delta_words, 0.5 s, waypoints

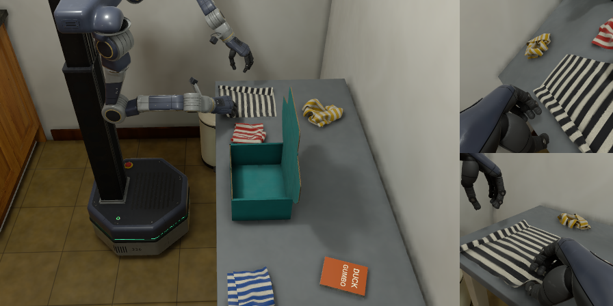R -29 1209 1534, 6 85 53, 95 -21 22, 18, tips 15 31 124, 21 64 125, 4 64 125, -13 63 121, -28 64 109. L 38 1141 1735, 0 100 0, -95 0 31, 33, tips 15 -23 124, 21 -71 126, 4 -71 125, -12 -71 122, -28 -73 109. Base. Camera 2044, 0 69 72, 100 0 0

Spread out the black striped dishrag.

R left 4 up 3 open 18t500490500i500508500m500509500r500510500l500511500 L right 0 close 1t500500500i500500500m500500500r500500500l500500500 B500500500
